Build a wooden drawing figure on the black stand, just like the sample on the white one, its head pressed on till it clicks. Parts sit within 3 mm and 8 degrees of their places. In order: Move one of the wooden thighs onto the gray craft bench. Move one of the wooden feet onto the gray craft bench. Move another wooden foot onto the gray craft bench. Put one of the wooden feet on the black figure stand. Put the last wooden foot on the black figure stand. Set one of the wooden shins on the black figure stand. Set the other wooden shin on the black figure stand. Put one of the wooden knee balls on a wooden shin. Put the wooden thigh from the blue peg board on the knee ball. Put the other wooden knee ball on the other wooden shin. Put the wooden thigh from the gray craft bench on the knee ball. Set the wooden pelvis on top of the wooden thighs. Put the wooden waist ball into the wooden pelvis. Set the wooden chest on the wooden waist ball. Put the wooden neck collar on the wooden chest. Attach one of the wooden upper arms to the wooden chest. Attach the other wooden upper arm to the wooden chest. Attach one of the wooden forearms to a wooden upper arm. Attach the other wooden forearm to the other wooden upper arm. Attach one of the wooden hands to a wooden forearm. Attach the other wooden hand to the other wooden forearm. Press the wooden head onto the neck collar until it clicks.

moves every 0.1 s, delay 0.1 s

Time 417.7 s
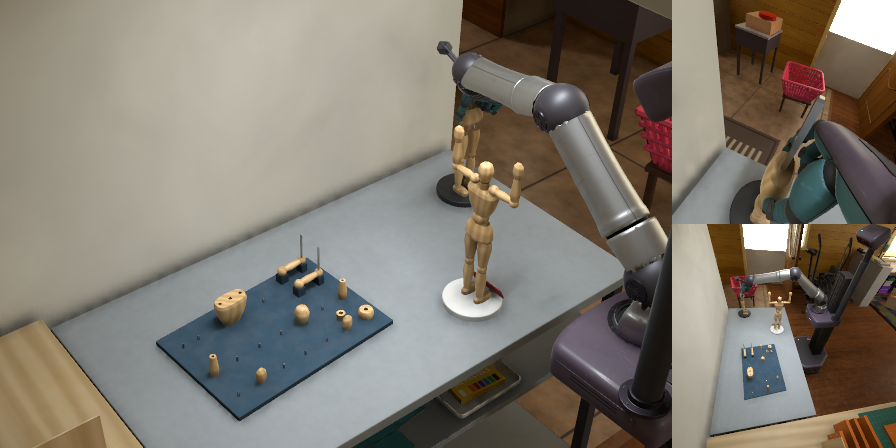C537 R576820773478593528578499562039t515511624i516583625m507545563r490543556l478541551e599749659

hold
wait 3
R500499499t503522497
hold
hold
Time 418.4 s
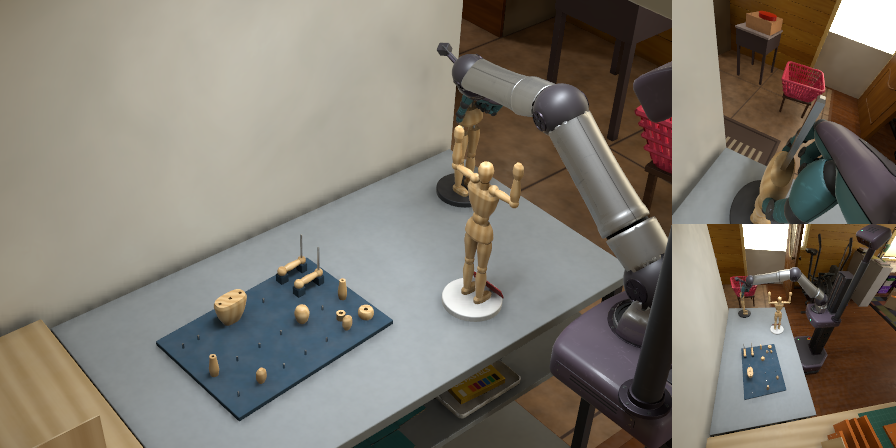C537 R576820773478593529578499562039t516511624i516583625m507545563r490543556l478541551e598749659

R500500498500500501500
R499500498
R499502498
R499503499500500501500
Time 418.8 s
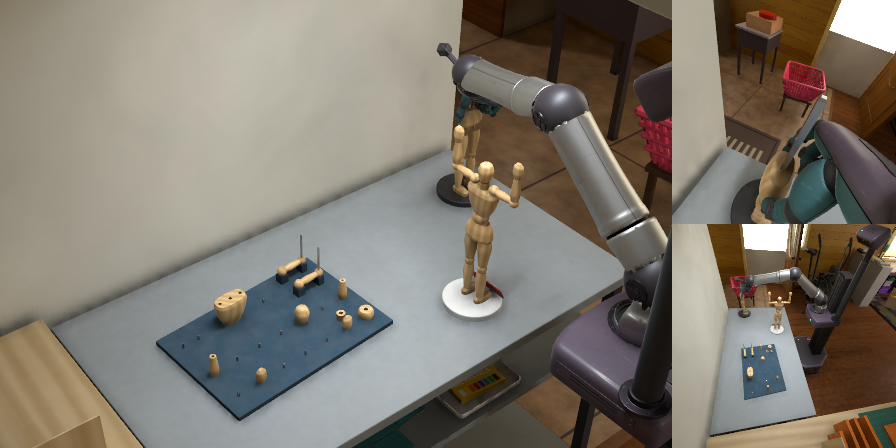C537 R575820773477593529578500562039t516511624i516583625m507545563r490543556l478541551e598749659

R500505499
R501506499
R501506499
R501506499
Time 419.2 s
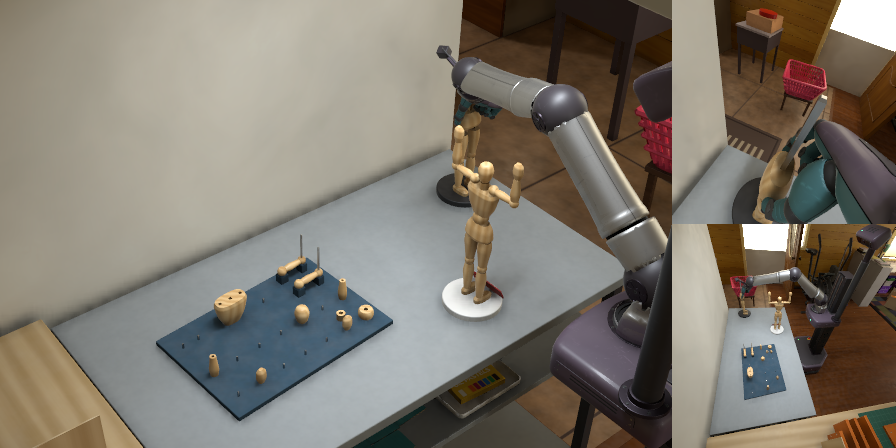C537 R575822773477593529578500562039t516511624i516583625m507545563r490543556l478541551e598749659

R500507499
R500507499
R500507499
R500506499
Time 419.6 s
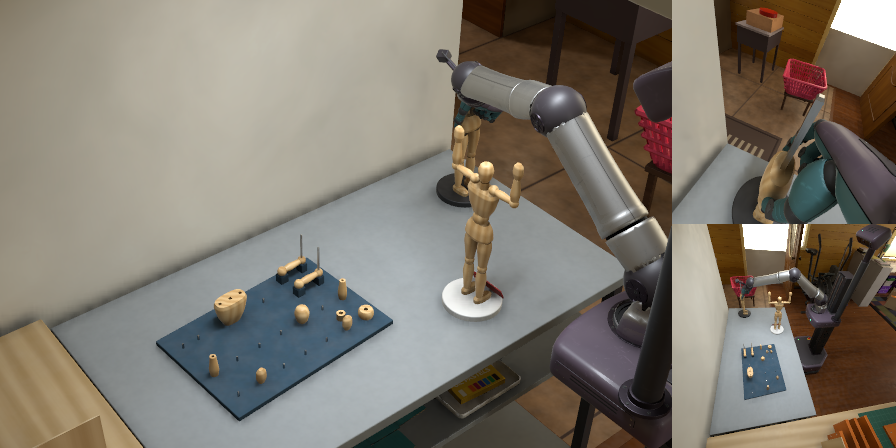C537 R575824773477593529578500562039t516511624i516583625m507545563r490543556l478541551e598750660

R501505499
hold
hold
Rt501521497
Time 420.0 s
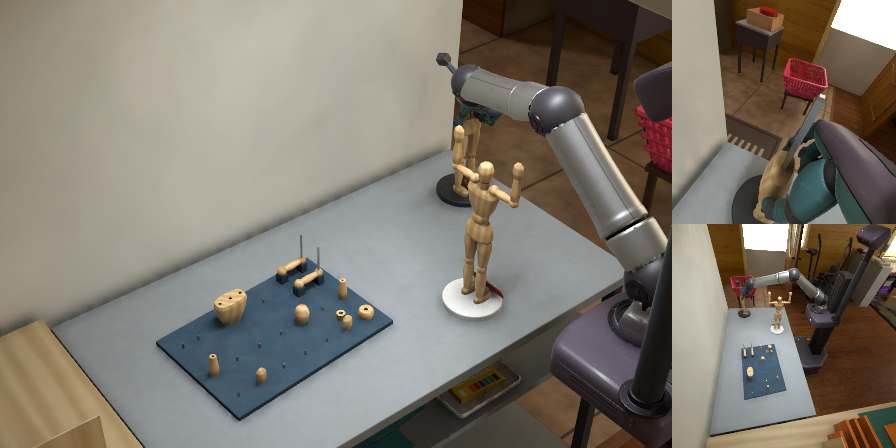C537 R575826773477593529578500562039t516511624i516584625m507545563r490543556l478541551e597751660

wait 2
Rt500511499i500489499
R500499500t500501500i500500501
R500498500t500498500i500502500
Rt500496500i500503500
R501498499t500492500i500506500m500499503r500499502l500499501
Ri500506500m500499506r500497503l500499504
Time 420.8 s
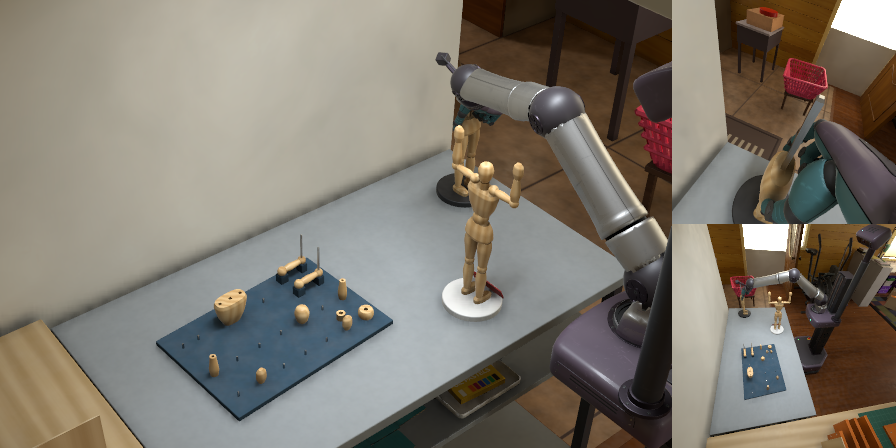C537 R575826773477593529578500562043t516508624i516587625m507545563r490543556l478541551e597751660

Ri500503500m500500506r500499505l500499503
Rt499499500m500500506r500499503l501499505
Rm500499505r500500502l501499504
Rm500499504r500500502l501499504
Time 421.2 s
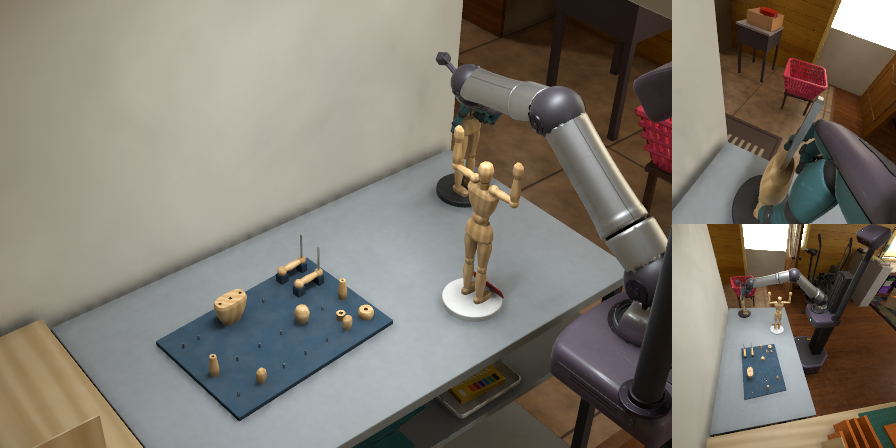C537 R575826773477593529578500562051t516502624i516592626m507545570r490541561l478540555e597751660

R501497500r500500502l500500502
R501491500r500500502e501493501
R501482500r500500502l500500501e501484501
R501472499r500500502e501475501
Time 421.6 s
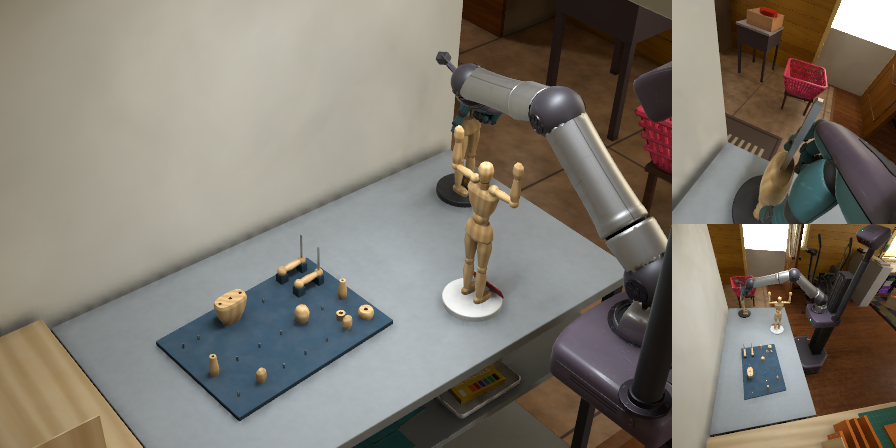C537 R575825773477593529578500562051t515502624i516592626m507544574r490541563l478539559e597750660

R501466499r500500502e501472500
R501468499e500473500
R501471499e500474501
R501473499e499475501
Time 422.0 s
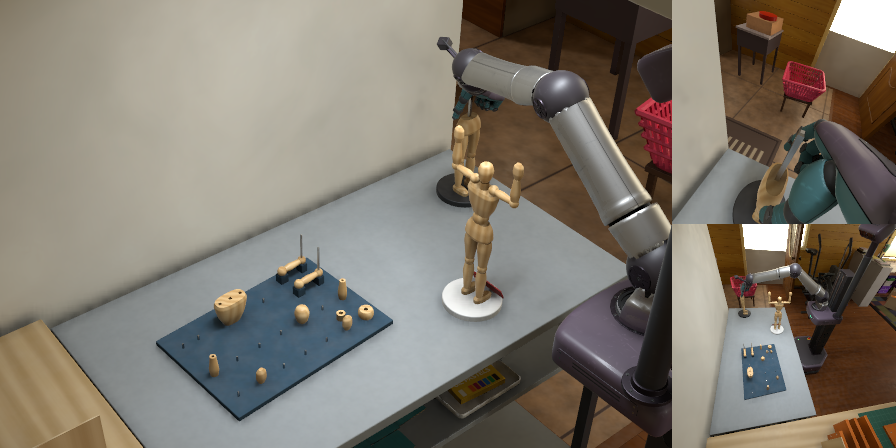C537 R575815773477593529578500562051t515502624i516592626m507544574r490541565l479539560e598741660

R501473499e500475501
R501477499e499477502
R501485499e498482502
hold
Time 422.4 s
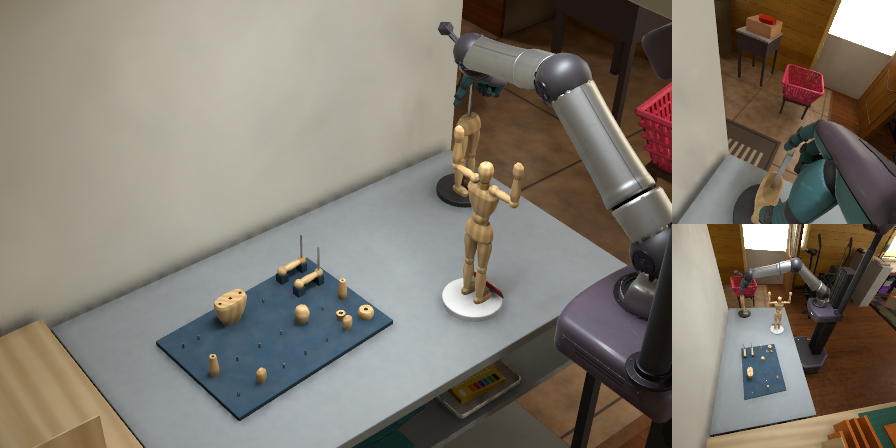C537 R575806773477593529578500562051t515502624i516592626m507544574r490541566l479539560e598733660

hold
hold
hold
R500487499
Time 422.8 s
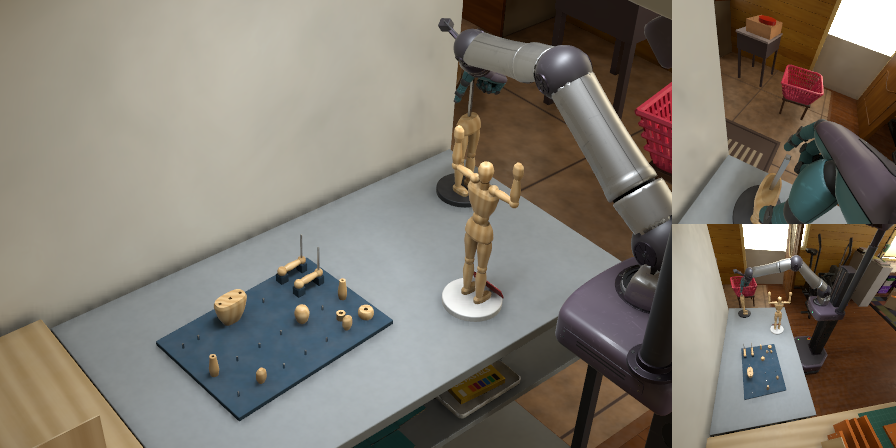C537 R575805773477593528578500562051t515502624i516592626m507544574r490541566l479539560e597730660

R499476499500499500500
R491461495500497500500
R482453490500495500500
R466456482500493500500
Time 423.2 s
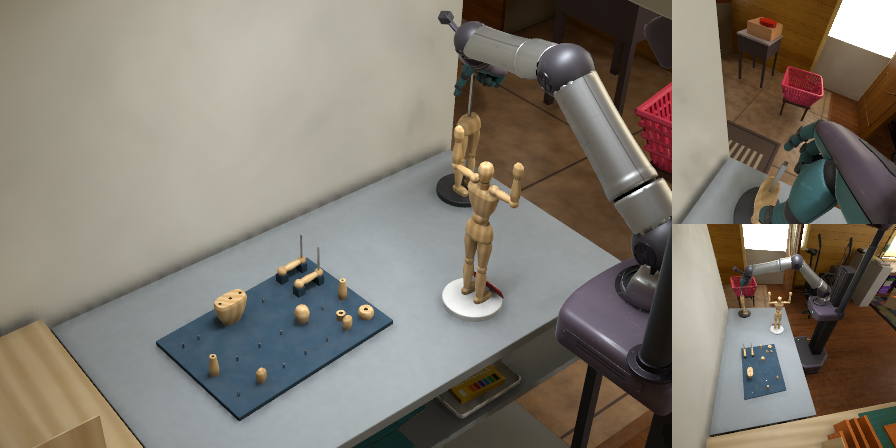C537 R574799773477593528578500563051t515502624i516592626m507544574r490541566l479539560e598728659

R454466475500492500500
R446481469500491500500
R443492466500491500500
R443502464500491500500
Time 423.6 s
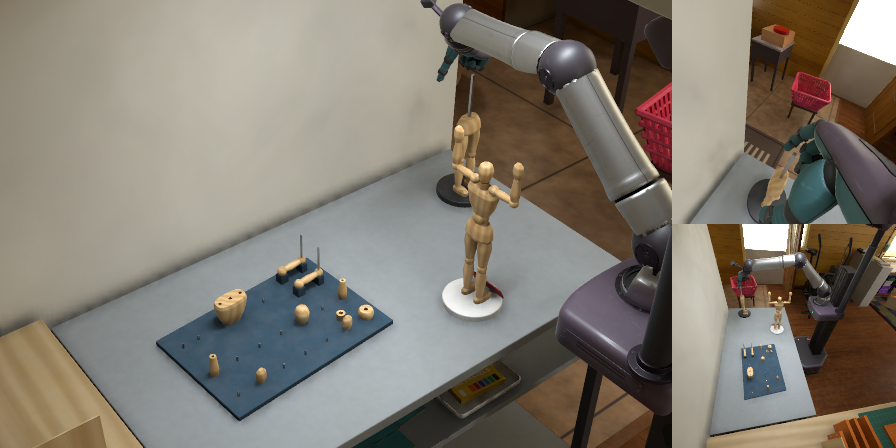C537 R560787766474593526572500569051t515502624i516592626m507544574r490541566l479539560e596724653

R444508462500491500500
R447514459500491501500
R449518457500491501500
R454522454500491501500e486499481
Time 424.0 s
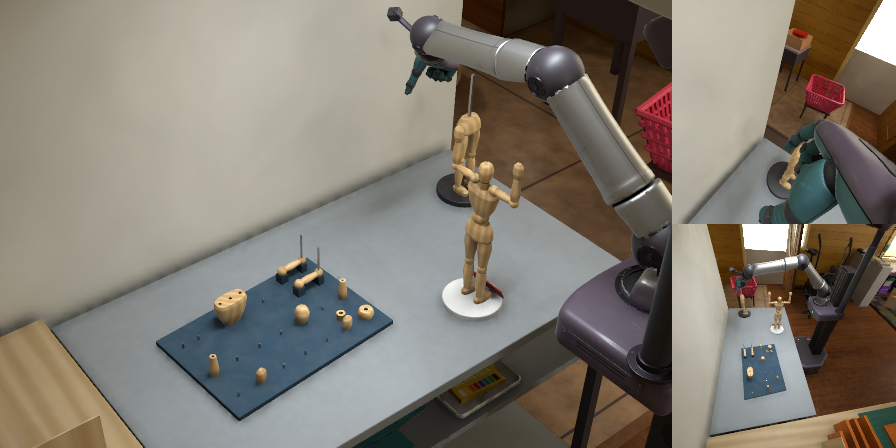C537 R541789754472593523564500577051t515502624i516592626m507544574r490541566l479539560e590724647

R457524453500491500500
R461527450500490500500
R465529449500490500500
R470531447500491500500
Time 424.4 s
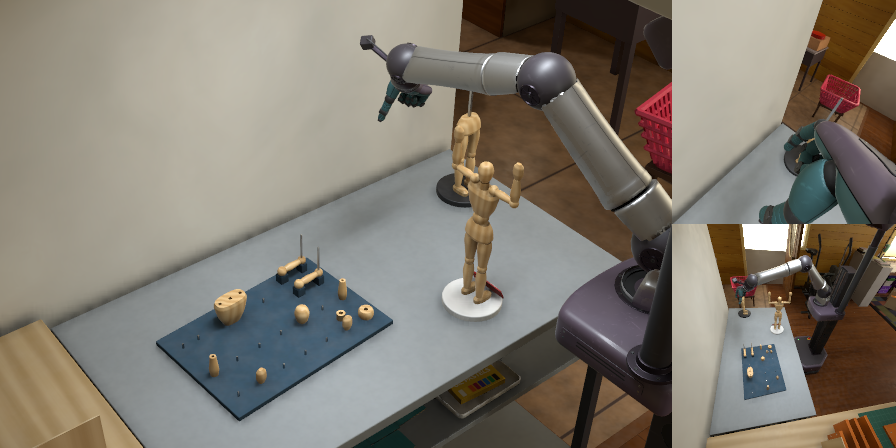C537 R526797738469593521556500583051t515502624i516592626m507544574r490541566l479539560e585723640

R474532446500491501500
R478534444500491501500
R482535444500491500500
R486536443500491500500
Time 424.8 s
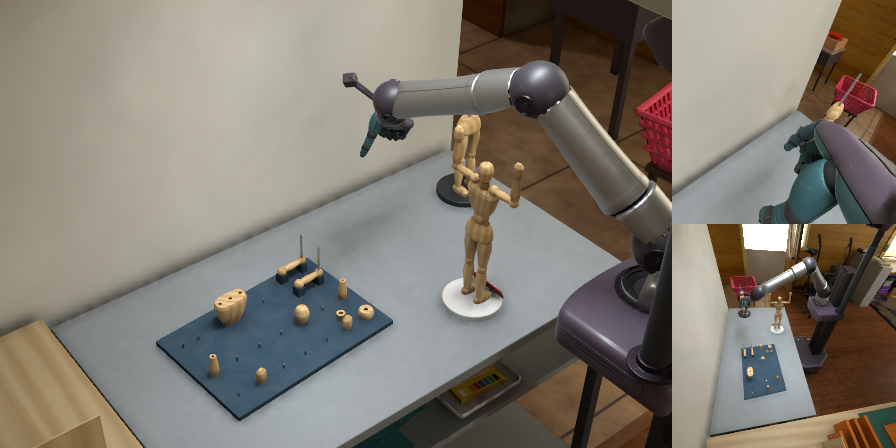C537 R515808720467593517547500588051t515502624i516592626m507544574r490541566l479539560e581722631

R489537443500491500500
R493538443500492500500e488502471
R495538442500493500500e487504470
R498539443500495500500
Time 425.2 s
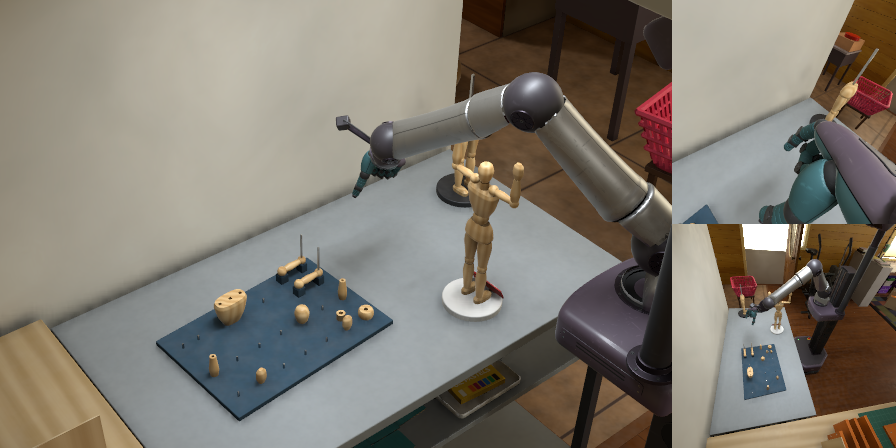C537 R511820701465593514538500593051t515502624i516592626m507544574r490541566l479539560e577722621

R500540443
R502542444
R504542445
R506544447
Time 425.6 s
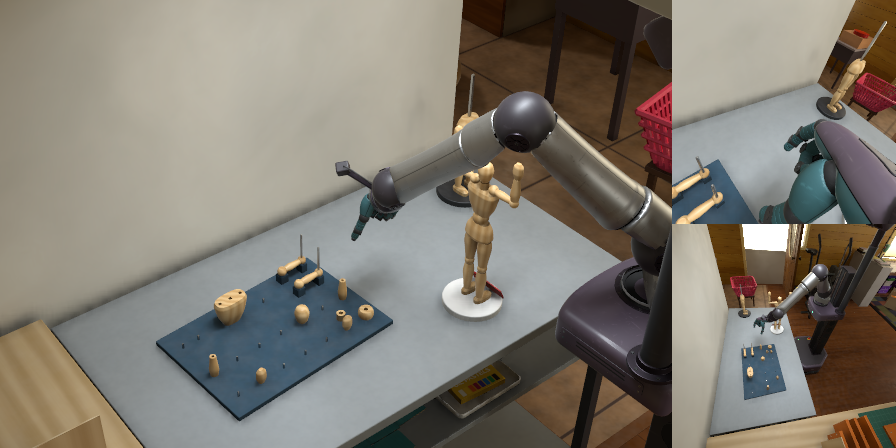C537 R509834682465593513533500594051t515502624i516592626m507544574r490541566l479539560e571725610

R507546449
R507549454
R506550461e482535468
R504545473e484533477
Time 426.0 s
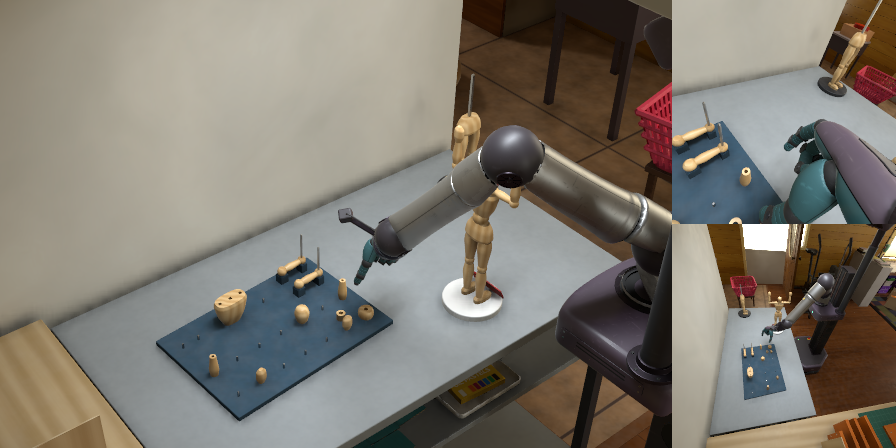C537 R511849665465593513533500594051t515502624i516592626m507544574r490541566l479539560e565734596

R503537485e486531483
R502522494
hold
hold
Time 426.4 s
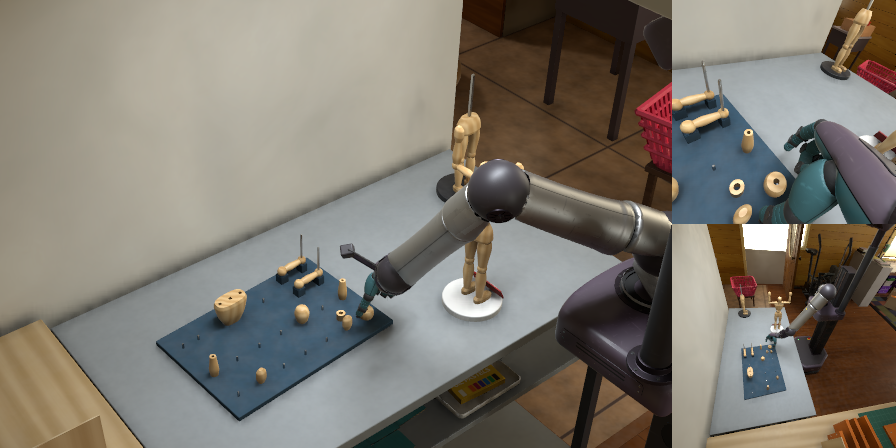C537 R512863658465593513533500594051t515502624i516592626m507544574r490541566l479539560e560744589

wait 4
R502499500
hold
hold
hold
R501506500t500506500i499494500e497509495
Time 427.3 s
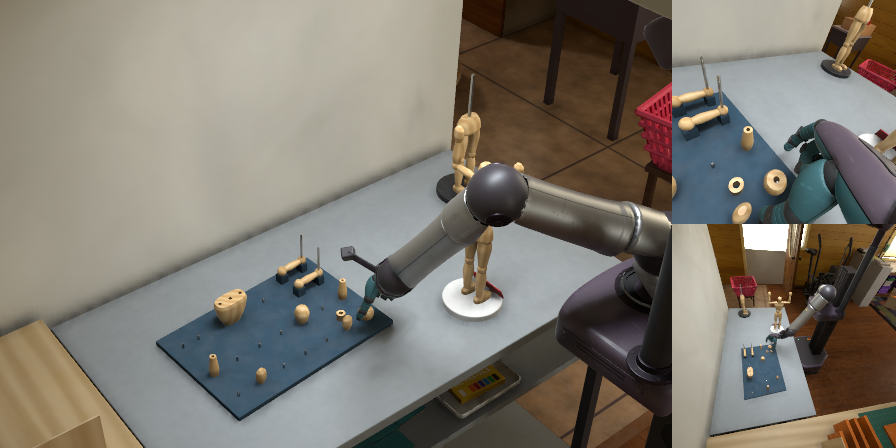C537 R512863658465593513533500594051t515502624i516592626m507544574r490541566l479539560e560745589

R501513500t500512500i499488500e494518491
R501519500t500512500i500489500
R501519500t500511500i500490500
R502513500t500502500i500497500
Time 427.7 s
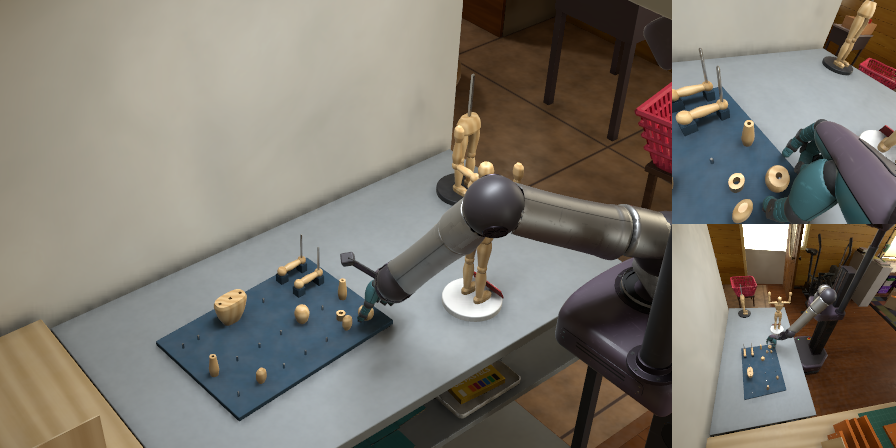C537 R512868658465593513533500594033t515514624i515580626m507544574r490541566l479539560e558749587

R501506500t501508499i501491499m500500498r500500498l500500498
Rt500498500i500499500m500500501r500499501l501500500
Rt501506499i501491499m499500500r500499500l500500499
Rt500499500i500502500m500500501r500500501l500500501
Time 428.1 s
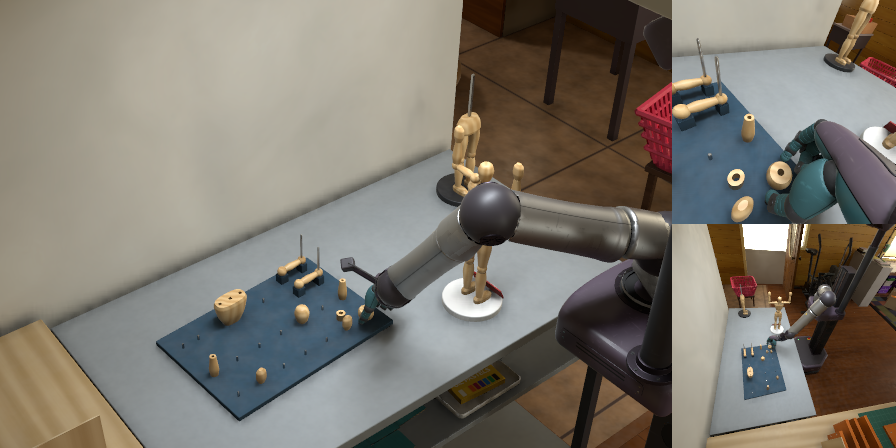C537 R512870658465593513533500594026t515518624i515574625m507543574r490540565l479539559e557752586

hold
Rt499503500i499497500m500500501
Ri500496500
Rt500504500i500496500
